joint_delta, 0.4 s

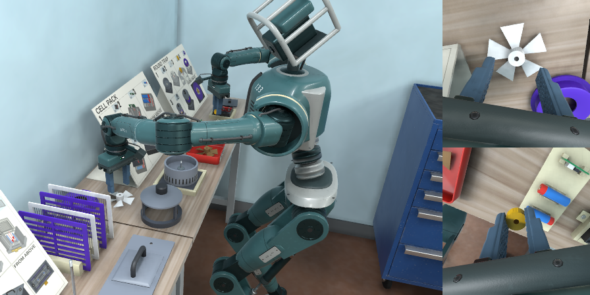R joints 94 80 -92 134 92 -91 -165, 316 -297 119, 0 0 -100, 63 -77 0, 22. L joints 100 45 -115 89 98 -73 18, 509 263 58, -1 0 -100, 39 92 0, 54. Torso joints 323. Base. Camera 13 1313 807, 15 -87 -47, -98 -20 7

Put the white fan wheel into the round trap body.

R500500500500499500500478 L471492478493485544504483 B500500500
